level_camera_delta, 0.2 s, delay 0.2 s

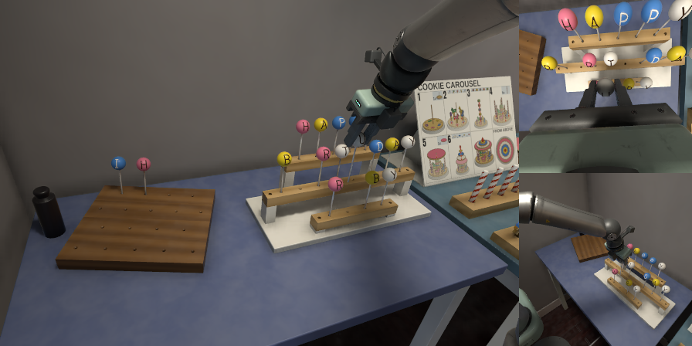R 229 300 646, -16 92 36, 93 1 37, 32. Base. Camera 543, 3 52 85, 100 -6 0

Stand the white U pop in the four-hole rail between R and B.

R515573499500502499498
